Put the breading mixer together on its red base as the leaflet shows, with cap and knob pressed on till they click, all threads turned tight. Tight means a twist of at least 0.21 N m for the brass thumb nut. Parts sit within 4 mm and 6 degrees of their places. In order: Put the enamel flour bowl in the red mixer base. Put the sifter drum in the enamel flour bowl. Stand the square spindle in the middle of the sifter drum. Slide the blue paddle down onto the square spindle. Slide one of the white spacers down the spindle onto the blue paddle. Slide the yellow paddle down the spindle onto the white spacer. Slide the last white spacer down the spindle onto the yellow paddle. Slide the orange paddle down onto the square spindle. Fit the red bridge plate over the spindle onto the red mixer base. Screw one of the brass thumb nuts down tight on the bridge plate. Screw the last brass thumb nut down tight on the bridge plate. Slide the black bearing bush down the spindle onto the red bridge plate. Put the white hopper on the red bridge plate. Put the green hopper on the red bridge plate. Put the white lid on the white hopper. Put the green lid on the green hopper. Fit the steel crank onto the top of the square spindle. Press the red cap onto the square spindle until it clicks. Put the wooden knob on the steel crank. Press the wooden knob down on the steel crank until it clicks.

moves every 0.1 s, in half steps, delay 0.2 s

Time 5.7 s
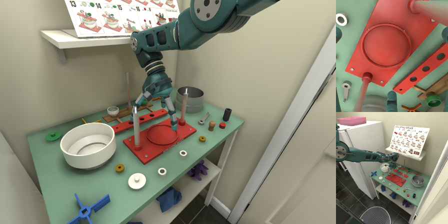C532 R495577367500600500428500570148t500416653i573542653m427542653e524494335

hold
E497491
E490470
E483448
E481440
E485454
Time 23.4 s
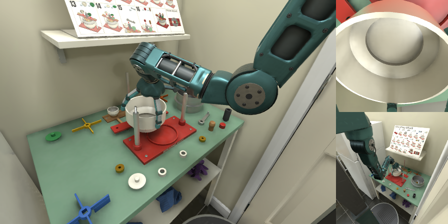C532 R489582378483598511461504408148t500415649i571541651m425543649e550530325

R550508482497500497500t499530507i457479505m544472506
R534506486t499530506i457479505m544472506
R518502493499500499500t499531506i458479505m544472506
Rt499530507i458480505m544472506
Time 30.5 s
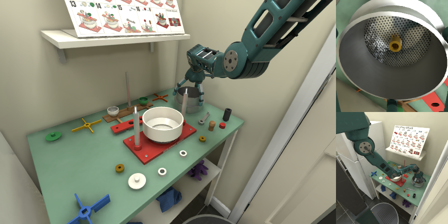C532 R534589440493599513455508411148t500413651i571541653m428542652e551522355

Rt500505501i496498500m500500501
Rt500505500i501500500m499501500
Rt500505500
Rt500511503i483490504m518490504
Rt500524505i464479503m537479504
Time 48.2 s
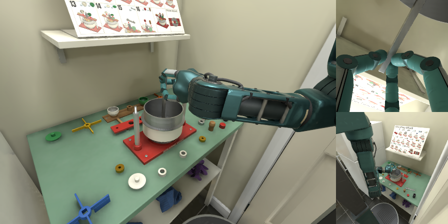C532 R500548372439526574423500436004t500483652i507504649m494503650e587529317

Ri490482488m512480487
Ri490482488m512480487
Ri490482489m512480487
Ri490481489m512480487
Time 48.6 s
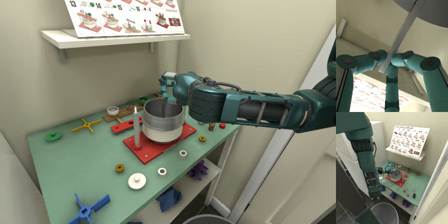C532 R500550372439526574423500436004t500483652i507504649m494503650e587529317

Rt500523487i492487493m510487492
Rt500507497i498496498m503496498
R500498500t500499500i501500500m499500500
Rt500499500i501501500
Rt500499499i502501499m499501499
Rt500499499i502501500m498501500
Rt500495499i507504501m491505500
Rt500488500i513508503m481511502
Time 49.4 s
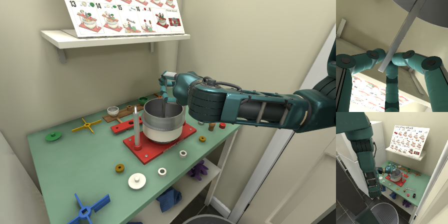C532 R500549372439526574423500436009t500480653i508505649m493504650e587529317

R504498496i514508503
R514494480t500495500i511506502
R526490466m496502501
R526488463500500497500t500501500i503502501
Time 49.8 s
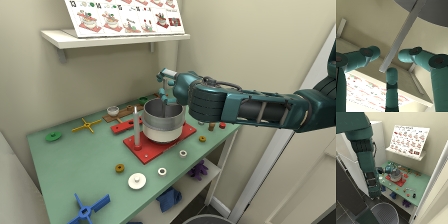C532 R500549371439526574423500436039t500469652i521512651m476514652e589528318

R514492469500500494500t500501500
R488500467499498484500
R461508463499494476500
R440514458497492469500
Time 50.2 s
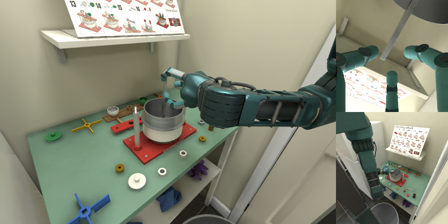C532 R504547364439528574423502436043t500469652i525515653m474515653e589528323

R428518456498492463500i501500500
R424518457496490462500
R424518457495488460500
R424518460495486460500
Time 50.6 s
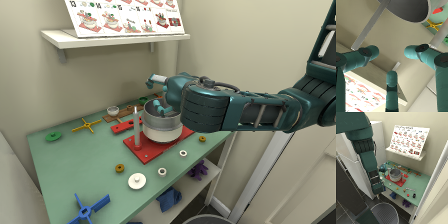C532 R492551355444543571429519432043t500470652i526515653m474515653e573531320

R424518460495486463500
R424518460493484465500
R424520460493482465500
R427520460493482465500
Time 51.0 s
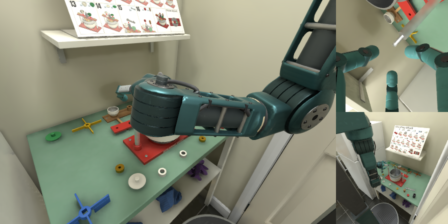C532 R476555346452560564443534425044t500470652i526515653m474515653e554531314

R428520458490482465500
R434520458489480466500
R440520461490478470500
R455520463492480474500
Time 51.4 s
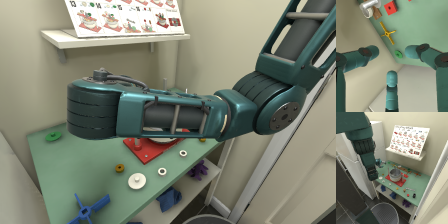C532 R461560337462575554464542417044t500470652i526515653m474515653e538527309

R471520464490482476500
R489522460489480477500
R500526455486476477500
R508528451485474476500
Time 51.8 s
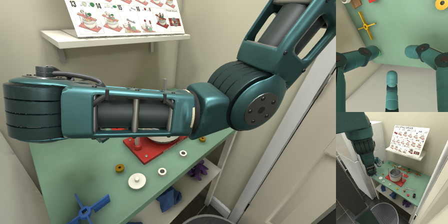C532 R453565329471585544484542410044t500470652i526515653m474515653e530524307

R510528451485472476500
R512530449485472476500
R513534448483472477500
R513534448482470479500
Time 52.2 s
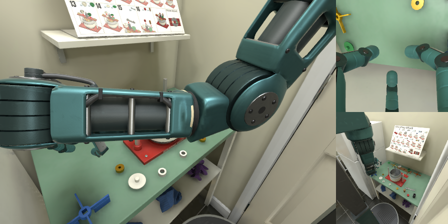C532 R455571318480593531508533406044t500470652i526515653m474515653e530524305

R512536449482470479500
R512536452480470480500
R512536452480472483500
R512530458483476486500
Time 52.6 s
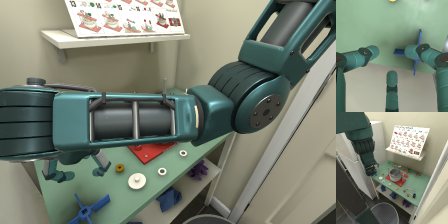C532 R457578307490598515533518407044t500470652i526515653m474515653e531524305

R510526465486480489500
R507520473489484491500
R504514482492488494500
R502506490494494497500
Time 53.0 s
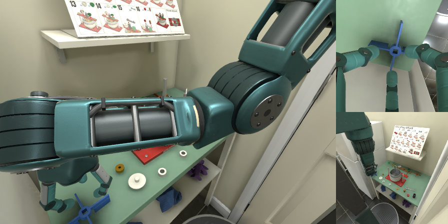C532 R460585298499600503549504413044t500470652i526515653m474515653e531524305

hold
hold
R500504500
R500522500
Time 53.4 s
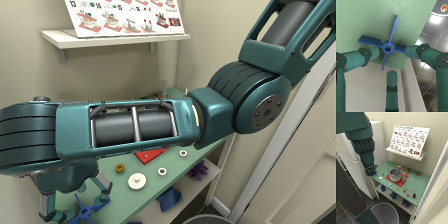C532 R460586296501600500552500415044t500470652i526515653m474515653e531524305

R499540501
R499548501
R500548500
R500542500
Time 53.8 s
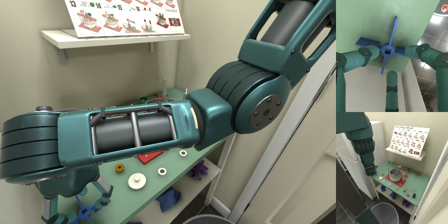C532 R460592296501600500552500415044t500470652i526515653m474515653e530523304

R500532500
R500516500
hold
R500500500
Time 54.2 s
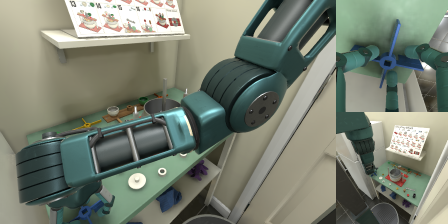C532 R460600296501600500552500415044t500470652i526515653m474515653e528523304

hold
Rt500502500i497498500m503498500
Rt500505500i495497500m505497500
hold
Rt500505500i495497500m505497500
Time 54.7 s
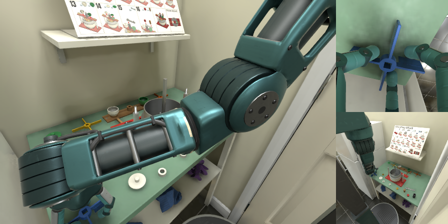C532 R460600296501600500552500415039t500472652i524514653m476514653e528523304

Rt500505500i495497500m505497500
Rt500505500i495497500m505497500
Rt500505500i495497500m505497500
Rt500499500i495497500m501500500
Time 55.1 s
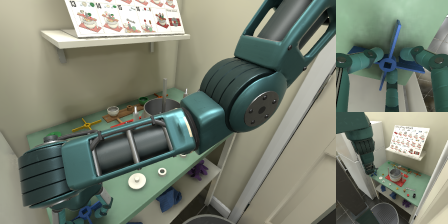C532 R460600296500600500552500415026t500478653i517510653m482511653e528523304

Ri495497500m500500499
Ri495497500
Ri495497500
Ri495497500
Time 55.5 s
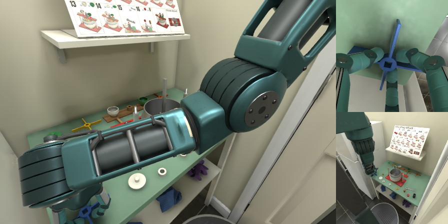C532 R460600296501600500552500415023t500477653i513507653m481511653e528523304

Rt500504499i495497497m505497498
Rt500509497i490494494m511493495
Rt500513495i486492491m516491492
hold
R500496500
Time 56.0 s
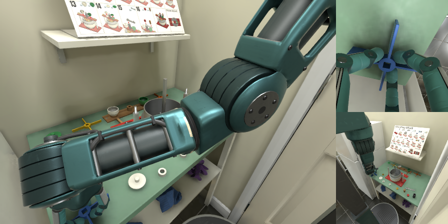C532 R460600296501600500552500415019t500478652i509505653m483510652e528523304

R501480501m514492493
R504462504i488493492
R513444518
R521432536500502500500
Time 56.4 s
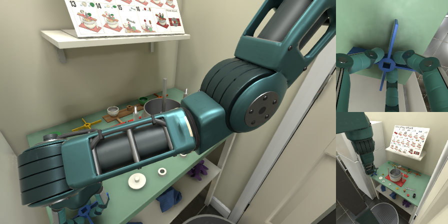C532 R460597296500600500552500415018t500478652i509505652m483510652e530523304

R531426551t500513494i487492491m514491492
R538424561t500514493i485491490m516490491
R542424568t500516492i483490488m518489489
R543428570503502500500m519488489
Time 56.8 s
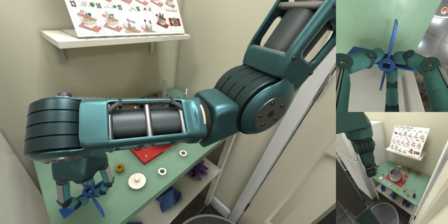C532 R465583304500600500552500414018t500478652i509505652m483510652e538528310

R542430571i483490488m519488489
R543432573m519488489
R543432575
R545434574501502499500
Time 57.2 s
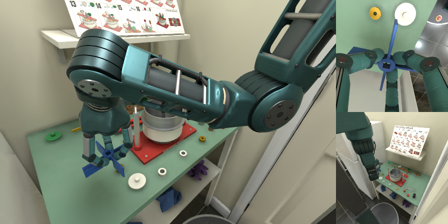C532 R474568319499600501551501414017t500478652i509505652m484510652e546530315

R543434575
R543436575
R545438577
R545440577503502500500
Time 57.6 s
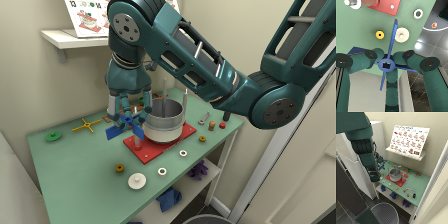C532 R483554334499600501550501414017t500478652i509505652m484509652e549530318

R545442580t500517492i484490489m518488489
R543444581i484490489m518488489
R542452582i484490489m518488489
R540460581499502499500i484490489m518488489
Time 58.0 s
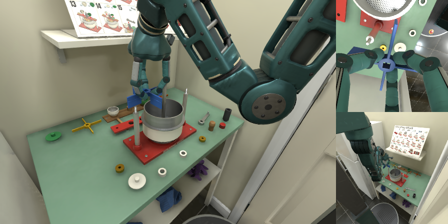C532 R492541351499600502549502413017t500478652i509505652m484510652e547530323

R535476575t500512495i490493494m512491493
R526488567499502499500i490493494m512491493
R518500552500502497500i490493494m512491493
R511504537500502497500i490492493m512491493
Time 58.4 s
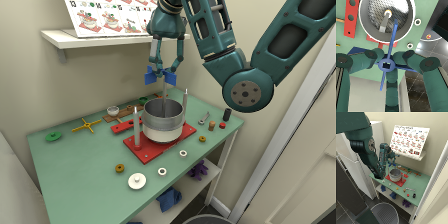C532 R500534367499600500549501413018t500478652i509505652m483510652e544528331

R507504518i490492493m512491493
Ri490492493m512491493
R500500500i490492494m512490493
Ri490492494m512490493
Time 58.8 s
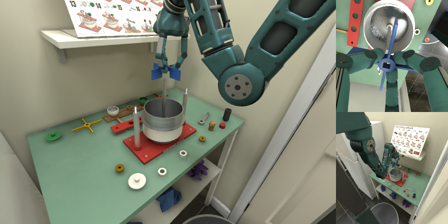C532 R502535374501600500548499412018t500478652i509505652m483510652e544528333

R500502500i490492494m512490493
R500516500500504503500i490492493m512490493
R500530497499506507500i490492493m512490493
R501532496499506507500i490492493m512490493
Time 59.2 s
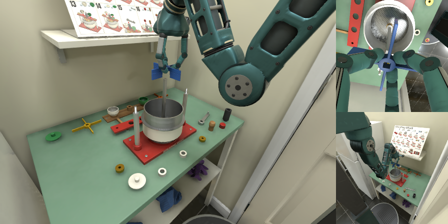C532 R502535374500600500548500412018t500478652i509505652m483510652e545528332

R501526499500504506500i490492494m512490493
R500520500i490492494m512490493
R500520500501502501500i490492494m512490493
R499524501i490492494m512490493
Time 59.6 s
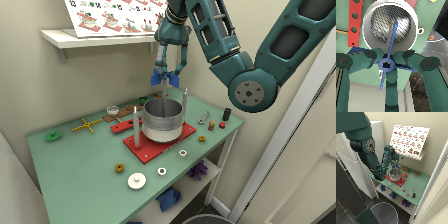C532 R502541373496600499544501410018t500478652i509505652m483510652e550530328

R500534500i490492494m512490493
R501550499i490492494m512490493
R501564499i490492494m512490493
R500570500t500513494i489491493m513489492
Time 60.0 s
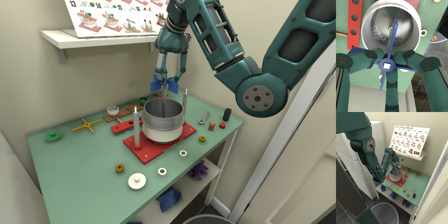C532 R502547373496600500544502410018t500478652i509505652m483510652e554531325

R500566500t500515493i488490491m515488491
R500554500t500517492i486489490m517487490
R500540500i485488490m518487489
R500520500i485489490m518487489
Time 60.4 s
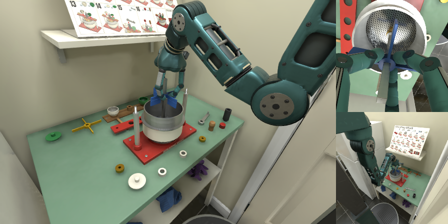C532 R502563373496600500544502410018t500478652i509505652m483510652e560532321

R500506500t500513494i491492494m512490493
Ri492492494m512490493
Ri491492494m512490493
Rt500510496i493494496m509492495
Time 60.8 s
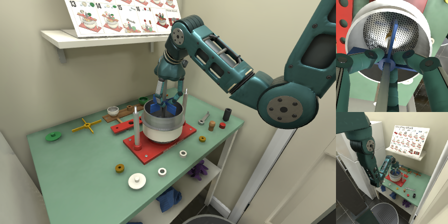C532 R502565373496600500544502410018t500478652i509505652m483510652e561532320

Rt500503499i498498499m503497499
Rt500499500i501500500m499500500
Rt500499500
R500496500t500498500i501501500m499501500
R500476500t500498500i502501500m498501500
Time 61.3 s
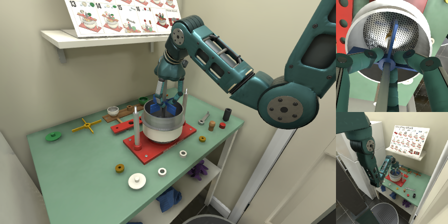C532 R502565373496600500544502410021t500476653i511506652m482511652e561532320

R500450500t500495500i506504500m495503500
R499424501t500492500i514508500m493504500
R499410501t500495500i513508500
R500414500t500499500
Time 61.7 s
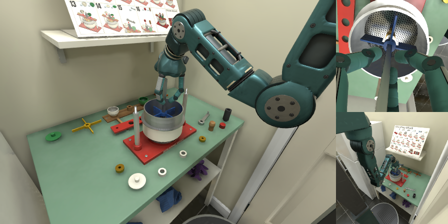C532 R502558373495600500544502410029t500472653i514508652m479512652e558532322

R500428500
R503444500499502499500i502501500
R506460497499504499500
R514480492499512499500
